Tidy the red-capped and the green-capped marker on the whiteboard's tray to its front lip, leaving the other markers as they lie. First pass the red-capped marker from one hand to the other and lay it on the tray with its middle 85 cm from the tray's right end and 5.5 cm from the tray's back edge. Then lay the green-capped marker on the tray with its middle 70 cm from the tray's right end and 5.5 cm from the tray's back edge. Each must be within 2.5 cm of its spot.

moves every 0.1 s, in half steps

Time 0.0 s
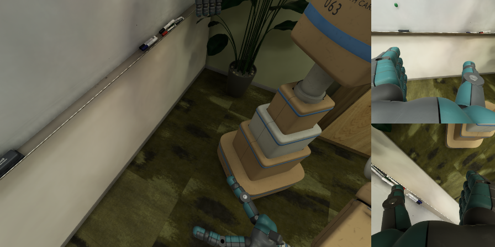C555 R520591482501600499527499404157t500404681i543593684m514593684r486593684l457593684e581472504 L528656281421508560560495580156t500597680i543407683m514407683r486407683l457407683e626602291

R504496502 L503494503
R505500503 L503498503e489500499
R505510503e493510488 L504508502e490508500
R504522502e493522488 L504520502e490520500
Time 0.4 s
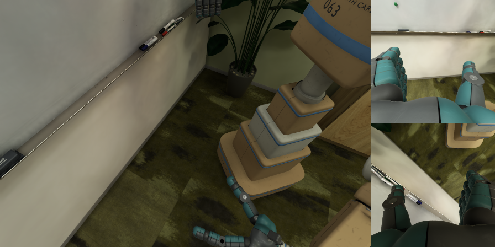C555 R521593482501600499527499404157t500404681i543593684m514593684r486593684l457593684e581473504 L528658281421508561560495580156t500597680i543407683m514407683r486407683l457407683e626603291

R504532502e491534486 L503530503e490532500
R504542502e489540486 L503542503e480534501
R504550502e484542484 L503550503e456524500
R504546502e486540486 L503544503e466528500
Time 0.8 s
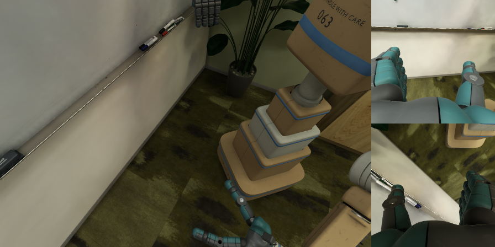C555 R520603482501600499527499404157t500404681i543593684m514593684r486593684l457593684e580482503 L528668281421508560560495580156t500597680i543407683m514407683r486407683l457407683e622610291

R504540502e491540489 L501536502e487536500
R505536503e495542494 L504534502e499542498
R507538502e492542494 L504536502e497542500
R507538502e492542491 L504536502e497544500
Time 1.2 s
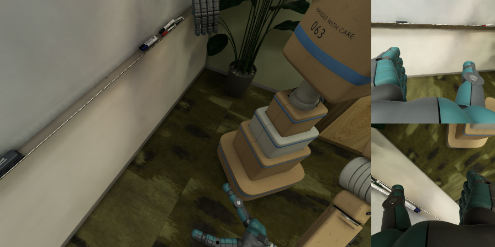C555 R520611482501600499527499404157t500404681i543593684m514593684r486593684l457593684e580491505 L528676281421508561560495580156t500597680i543407683m514407683r486407683l457407683e622619291

R504538502e492542491 L504536502e497544500
R504538502e491542492 L504536502e500544500
R504538502e492542494 L503536503e500544500
R505538503e492542494 L503536503e496542501
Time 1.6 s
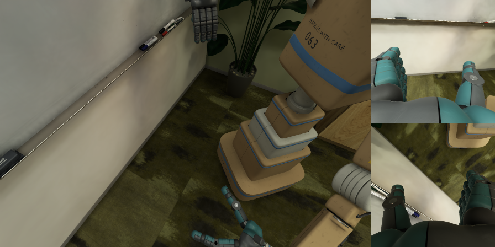C555 R520620482501600500527499404157t500404681i543593684m514593684r486593684l457593684e580501506 L528685281421508561560495580156t500597680i543407683m514407683r486407683l457407683e624630291

R505536503e493540495 L503534503e497542500
R504536502e493540495 L503534503e497542500
R504536502e493542495 L501536502e497542500
R505534503e496544501 L504534502e504546499
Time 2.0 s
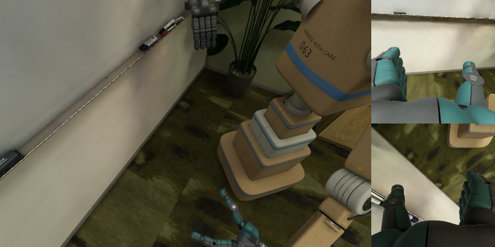C555 R520630482501600500527499404157t500404681i543593684m514593684r486593684l457593684e580511508 L528695281421508561560495580156t500597680i543407683m514407683r486407683l457407683e625639291

R505524503e501544507 L504524502e517548499
R504512502e500530503 L503512500e514536499
L501500502
hold
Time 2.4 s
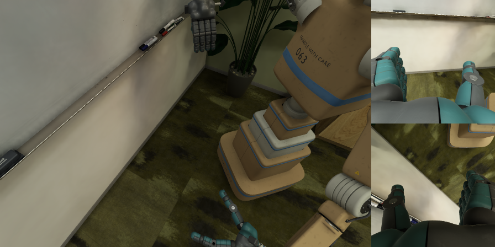C555 R520633482500600499527499404157t500404681i543593684m514593684r486593684l457593684e581519511 L528698282421508561560495580156t500597680i543407683m514407683r486407683l457407683e630647290

hold
hold
hold
R505498506497502500500t500503500i500496500m500496500r500496500l500496500
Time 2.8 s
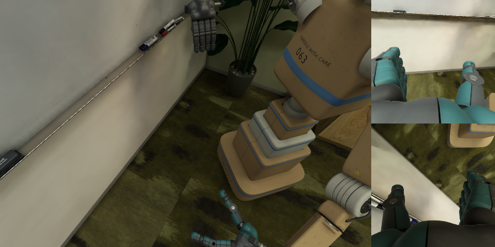C555 R520633482501600500527499404157t500404681i543593684m514593684r486593684l457593684e581518511 L528698281421508561560495580156t500597680i543407683m514407683r486407683l457407683e629647290

R506500511494506502500t500509500i500491500m500491500r500491500l500491500
R506502516490510503500t500511500i500488500m500488500r500488500l500488500
R504504520487512503500t500510499i500489499m500489499r500489499l500489499
R502510519487514503500t500509499i500489500m500489500r500489500l500489500
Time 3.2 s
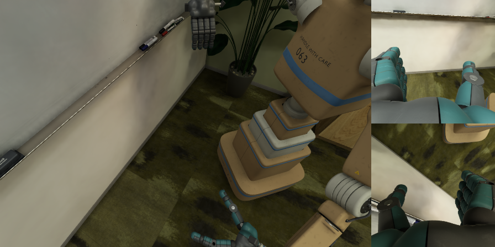C555 R520635485498600491520492402139t500415681i543579684m514579684r486579684l457579684e585528524 L528698282421508561560495580156t500597680i543407683m514407683r486407683l457407683e629647290

R503516516485516504500t500510499i500489500m500489500r500489500l500489500
R502520509487516503500t500510499i500488500m500488500r500488500l500488500e519616573
R497524503487514503500t500511500i500489500m500489500r500489500l500489500e510600546
R500516500491512502500t500511500i500489500m500489500r500489500l500489500e505558525
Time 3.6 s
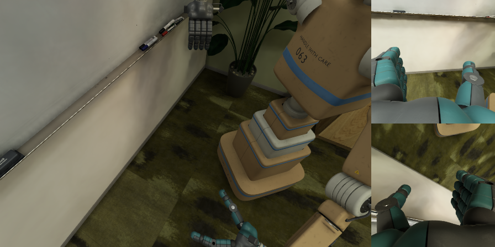C555 R517640485495598482510482402114t500426681i543566684m514566684r486566684l457566684e589552539 L528698282421508560560495580156t500597680i543407683m514407683r486407683l457407683e629647290

R504510499494508502500t500511500i500489500m500489500r500489500l500489500e502522509
R507506499494504502500t500511500i500489500m500489500r500489500l500489500e500494497
R509508498492504499500t500511500i500489500m500489500r500489500l500489500e500500500
R508518491485508497500t500511500i500488500m500488500r500488500l500488500e507566521
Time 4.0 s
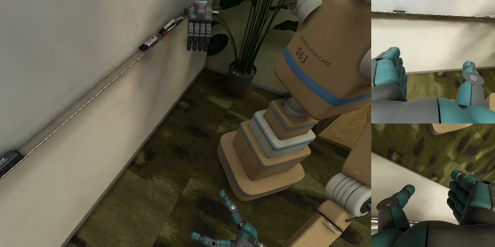C555 R517643484494597477505477403090t500438681i543553684m514553684r486553684l457553684e590553539 L528698282421508561560495580156t500597680i543407683m514407683r486407683l457407683e629647290

R507530484479510497500t500511500i500488500m500488500r500488500l500488500
R506536476476510494500t500511500i500488500m500488500r500488500l500488500
R507538474478508492500t500511500i500488500m500488500r500488500l500488500
R505530475483506496500t500512500i500488500m500488500r500488500l500488500
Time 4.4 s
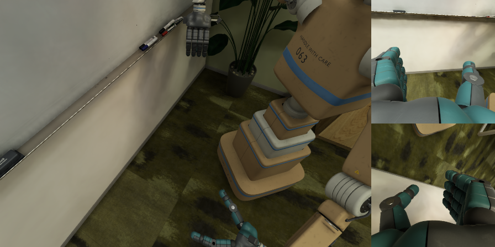C555 R517650479496593462498462407068t500447681i543541684m514541684r486541684l457541684e592577544 L528698282421508560560495580156t500597680i543407683m514407683r486407683l457407683e629647290

R505516481490504498500t500512500i500494500m500494500r500494500l500494500
R505504488494502499500t500512500i500494500m500494500r500494500l500494500
Rt500512500
R504496502t500505499i500496499m500496499r500496499l500496499
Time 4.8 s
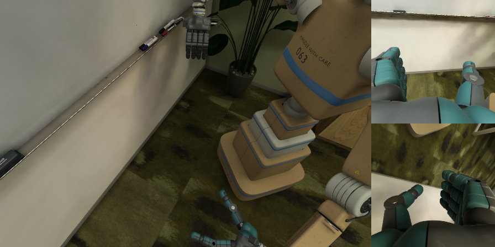C555 R517653476497591458496458409046t500461681i543532684m514532684r486532684l457532684e592584544 L528698282421508560560495580156t500597680i543407683m514407683r486407683l457407683e629647290

Ri500499500m500499500r500499500l500499500
Rt500502500
Rt500508498i500497499m500497499r500497499l500497499
R506494501t500502500i500500499m500500499r500500499l500500499
R507492502t500502500i500499500m500499500r500499500l500499500
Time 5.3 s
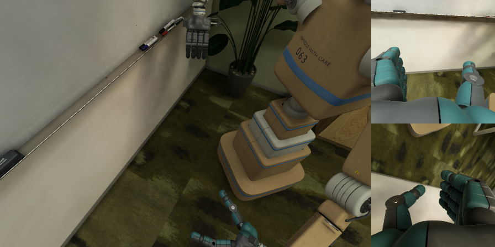C555 R517653476496591458496458409039t500465680i543530683m514530683r486530683l457530683e592583544 L528698282421508560560495580156t500597680i543407683m514407683r486407683l457407683e629647290

R507492502i500502501m500502501r500502501l500502501
hold
Ri500501500m500501500r500501500l500501500
R506496501
R503496500 Lt500497500i500503500m500503500r500503500l500503500
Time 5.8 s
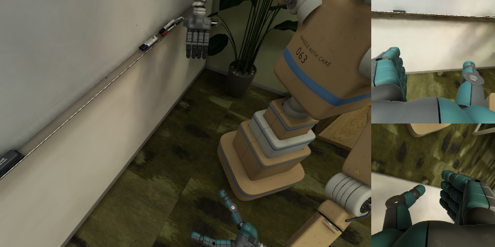C555 R517653476496591458496458409041t500465680i543531684m514531684r486531684l457531684e592582544 L528698282421508560560495580156t500597680i543407683m514407683r486407683l457407683e629647290

R493494504498500504500 L504502507497504497500t500496502i500502501m500502501r500502501l500502501
R478494508496498511500 L506510516494508492500t500498500i500502500m500502500r500502500l500502500
R457492514494494521500 L507518531489512486500t500496501i500501500m500501500r500501500l500501500
R440492518493490529500 L510526541485516481500t500492503i500503501m500503501r500503501l500503501
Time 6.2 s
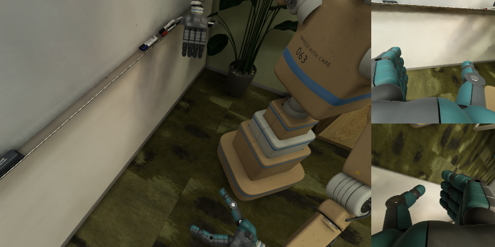C555 R512652477490589455501455411041t500465680i543531683m514531683r486531683l457531683e592583544 L528701285425515564564495577156t500593681i543409684m514409684r486409684l457409684e630647290

R433490522491490533500 L511530548481520480500t500500499i500500499m500500499r500500499l500500499
R430488522491492536500 L511534551478522477500t500497501i500502500m500502500r500502500l500502500
R431484523492492538500 L512534552480522475500t500502499i500499500m500499500r500499500l500499500
R437484521492492538500 L515534553480522475500t500503499i500499500m500499500r500499500l500499500
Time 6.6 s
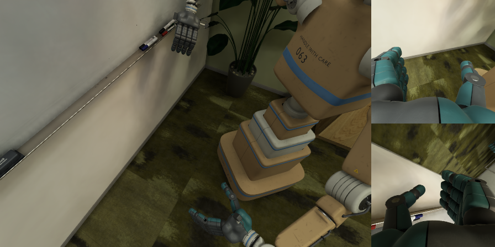C555 R494650482470580447522452415041t500465680i543531683m514531683r486531683l457531683e592587544 L531710298442539571576493565155t500590682i543410684m514410684r486410684l457410684e632649292

R441480523492492538500 L513532554478522477500
R447478523493494539500 L512532555478522477500
R454476523495496538500 L515532555478520477500t500502499
R461474522495496538500 L515532555478520477500t500501499
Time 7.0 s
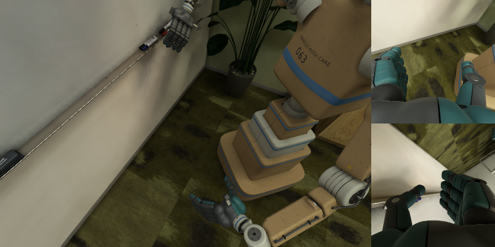C555 R482646487453566441539456419041t500465680i543531683m514531683r486531683l457531683e593589544 L534718310462560571583489554156t500593681i543410684m514410684r486410684l457410684e630652297

R468472521496496539500 L515530553479518478500
R473470520496496539500 L511524548481516480500
R477468519499498540500 L511518535486514486500
R480466519501500538500 L508510522491510492500
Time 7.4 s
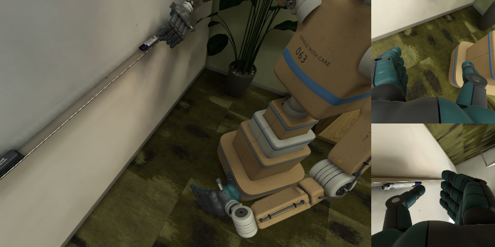C555 R475640491438549439552467421041t500465680i543531683m514531683r486531683l457531683e596588545 L537724318478572566587485547156t500593681i543410684m514410684r486410684l457410684e626655304

R484466516501500538500 L506504511496504495500
R487466516502502540500 L503498503
R487468513503502539500
R489468509507504536500
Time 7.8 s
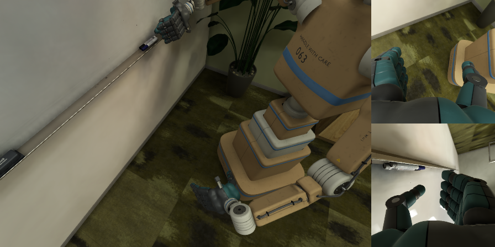C555 R470633494426530440558484420041t500465680i543531683m514531683r486531683l457531683e599589546 L537724319480573565587484546156t500593680i543410684m514410684r486410684l457410684e625655305

R490470503509506536500
R490472498514508535500
R491478492520510530500
R492482484523514525500
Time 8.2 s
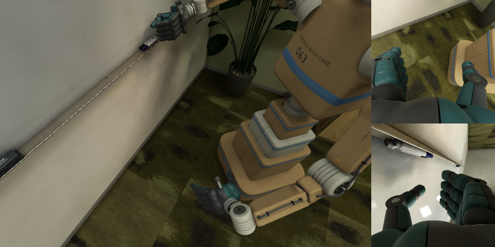C555 R466628493416518448553507416041t500465680i543531683m514531683r486531683l457531683e600593546 L537724319479573565587484546156t500593680i543410684m514410684r486410684l457410684e625655305

R492486478528516518500
R494488477531516513500
R495486478532518507500
R496490483533518502500
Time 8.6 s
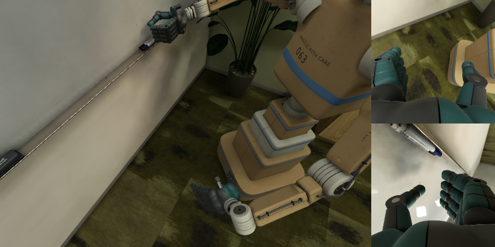C555 R462627489409519463541528413041t500465680i543531683m514531683r486531683l457531683e599598544 L537724319479573565587484546156t500593680i543410684m514410684r486410684l457410684e625655305

R497494484533516496500
R498500488533514493500
R502506493532512489500
R506514501533512486500
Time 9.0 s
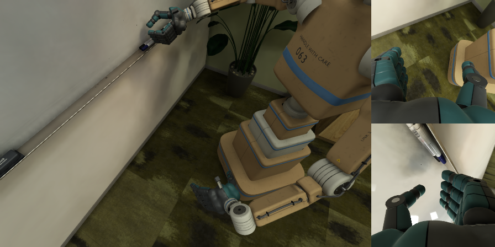C555 R460628487407532481533549420041t500465680i543531683m514531683r486531683l457531683e595604542 L537724319479573565587484546156t500593680i543410684m514410684r486410684l457410684e625655305

R513516510534512485500
R521518519534510485500
R529516525533510483500
R535516530532508482500
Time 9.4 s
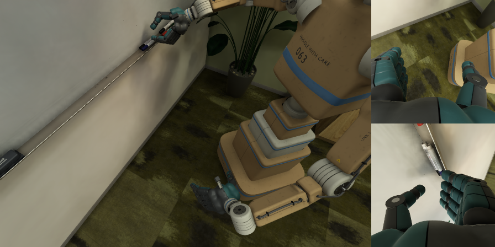C555 R465634492411545498534564431041t500465680i543531683m514531683r486531683l457531683e593607540 L537724319479573565587484546156t500593680i543410684m514410684r486410684l457410684e625655305

R541514537532508482500
R546514540530508480500
R549512540530506480500
R550510542532506479500
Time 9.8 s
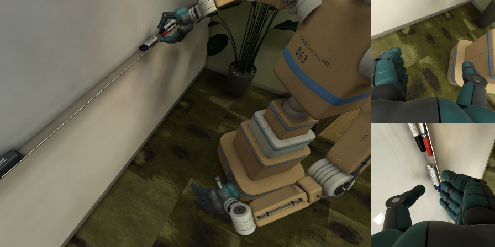C555 R474638500419556514541573446041t500465680i543531683m514531683r486531683l457531683e594601542 L537724319479573565587484546156t500593680i543410684m514410684r486410684l457410684e625655305

R554510544532506479500
R557510547532506479500
R558508548529506479500
R556508552527506480500
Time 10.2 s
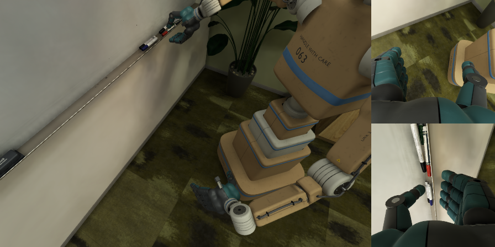C555 R484641509428563529550577460041t500465680i543531683m514531683r486531683l457531683e595594544 L537724319479573565587484546156t500593680i543410684m514410684r486410684l457410684e625655305

R541508562521504485500
R526510569515504490500
R510508569
R503506557
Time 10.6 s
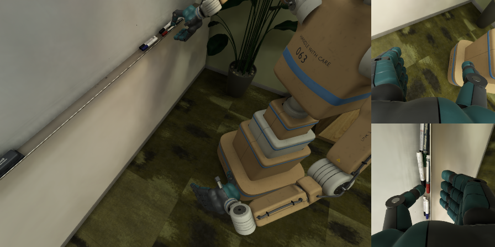C555 R490646524434564538555577468041t500465680i543531683m514531683r486531683l457531683e597578546 L537724319479573565587484546156t500593680i543410684m514410684r486410684l457410684e625655305

R502500534500500500500
hold
R506492501
hold
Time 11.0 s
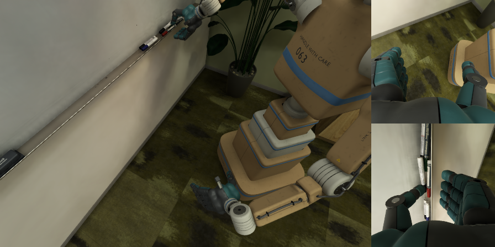C555 R489646527434564538556576468041t500465680i543531683m514531683r486531683l457531683e597571545 L537724319479573565587484546156t500593680i543410684m514410684r486410684l457410684e625655305

hold
hold
L503496500
R507492502 L504496502
hold
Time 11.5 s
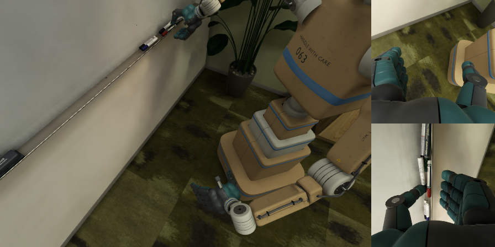C555 R489646527434564538556576468041t500465680i543531683m514531683r486531683l457531683e596570545 L537724320479573565587484546156t500593680i543410684m514410684r486410684l457410684e626655306

R506492501
L502496499
hold
R499496506499500498500
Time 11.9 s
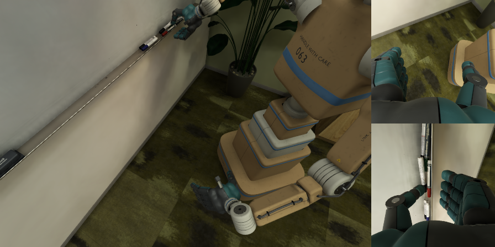C555 R489646527434565538556576468041t500465680i543531683m514531683r486531683l457531683e596570545 L537724320479573565587484546156t500593680i543410684m514410684r486410684l457410684e626655306

R490500510496500493500t500504500i500498500m500498500r500498500l500498500
R480506517493500488500i500497500m500497500r500497500l500497500
R473510520491500486500t500505499
R473514517491500486500t500501500
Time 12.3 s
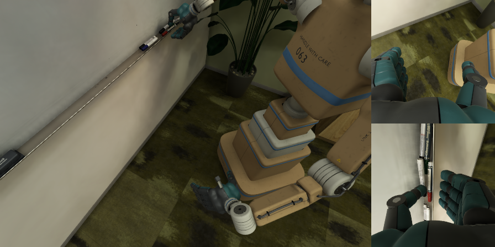C555 R484649531440572534562569464035t500468680i543529683m514529683r486529683l457529683e596580546 L537724320479573565587484546156t500593680i543410684m514410684r486410684l457410684e626655306

R480514511493500488500t500502500
R488512507495500491500t500506499i500498500m500498500r500498500l500498500
R491510508t500500501i500499500m500499500r500499500l500499500
R492512506t500504500i500498500m500498500r500498500l500498500
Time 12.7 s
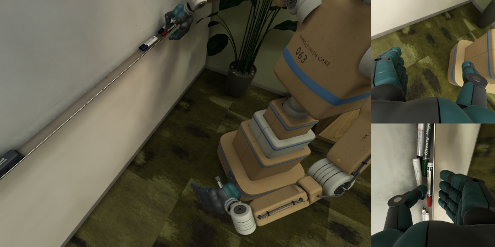C555 R480652532444577532566564462031t500471680i543528683m514528683r486528683l457528683e593592544 L537724320479573565587484546156t500593680i543410684m514410684r486410684l457410684e626655305

R497514505500500500500t500499501i500501500m500501500r500501500l500501500
R498512504i500499500m500499500r500499500l500499500
R500512503
R503512500
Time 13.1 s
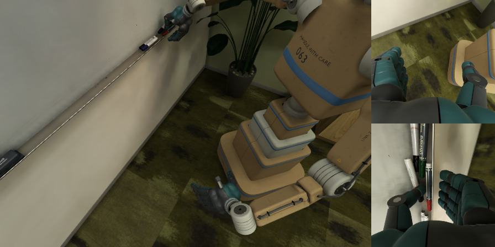C555 R478655533444577532567564462033t500468681i543527683m514527683r486527683l457527683e593597543 L537724319479573565587484546156t500593680i543410684m514410684r486410684l457410684e626655305

R503504500
Rt500503499
hold
hold
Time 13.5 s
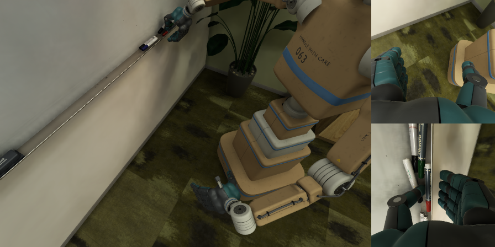C555 R478656533444577532567564462033t500468681i543527683m514527683r486527683l457527683e593598543 L537724320479573565587484546156t500593680i543410684m514410684r486410684l457410684e626655305

R506492498
R510490497t500505499i500499500m500499500r500499500l500499500
R512486495t500511497i500497499m500497499r500497499l500497499
R513484494t500514496i500495499m500495499r500495499l500495499
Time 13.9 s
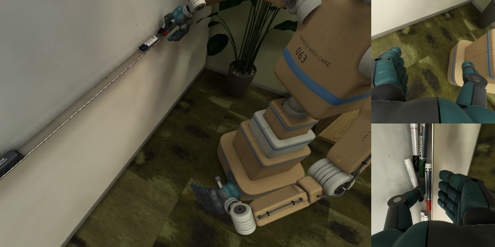C555 R479654533444576532566564462030t500469680i543525683m514525683r486525683l457525683e593596543 L537724320479573565587484546156t500593680i543410684m514410684r486410684l457410684e626655305

R513484494t500520493i500493498m500493498r500493498l500493498
R513484494t500520493
R513486494t500519493i500496499m500496499r500496499l500496499
R513490494t500516494
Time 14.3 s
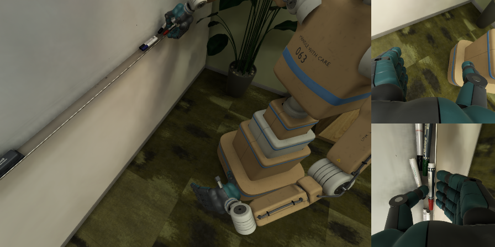C555 R480651532444576532566565462017t500477678i543519681m514519681r486519681l457519681e593591544 L537724320479573565587484546156t500593680i543410684m514410684r486410684l457410684e626655305

R513494494
R512498495t500514495
R509500498t500515495i500496499m500496499r500496499l500496499
R506498498i500495499m500495499r500495499l500495499
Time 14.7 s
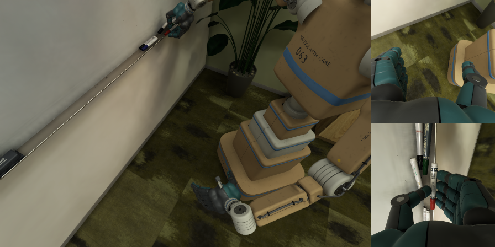C555 R481650532444576532566565462010t500483676i543519682m514519682r486519682l457519682e594588545 L537724320479573565587484546156t500593680i543410684m514410684r486410684l457410684e626655306

R507496496i500494499m500494499r500494499l500494499
R509490495500500500500i500493498m500493498
R510480490501500502500t500512496r500493498l500493498
R510472481504500505500i500492498m500492498
